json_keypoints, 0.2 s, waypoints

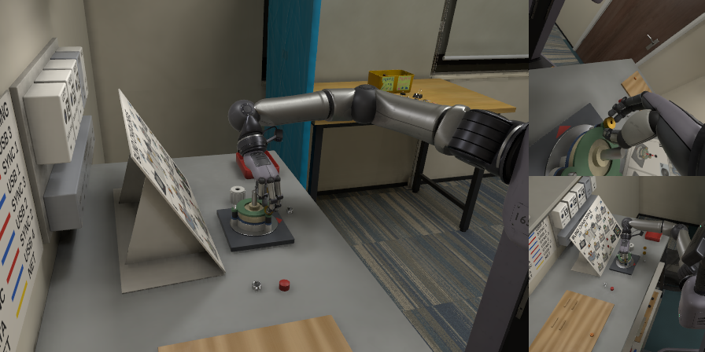R 390 -411 79, 1 11 -99, 16 98 11, 19, tips 11 24 104, 21 56 105, 5 57 106, -9 36 47. Base. Camera 872 263 546, -51 -74 -43, -83 56 4
{"arm": {"points": [388.5, -424.0, 198.2, 387.1, -429.8, 76.8, 393.5, -391.3, 81.2], "thumb": [10.5, 24.3, 103.8], "index": [20.9, 55.8, 105.4], "middle": [4.9, 56.5, 106.1], "ring": [-9.0, 36.0, 46.7]}, "base": [0.0, 0.0, 0.000]}

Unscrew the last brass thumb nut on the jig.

{"arm": {"points": [380.9, -419.9, 201.2, 375.1, -426.4, 79.3, 405.8, -391.8, 84.9], "thumb": [11.6, 20.3, 103.8], "index": [20.4, 59.4, 105.4], "middle": [4.9, 60.5, 104.5], "ring": [-9.0, 35.3, 51.4]}, "base": [0.1, 0.1, 0.001]}
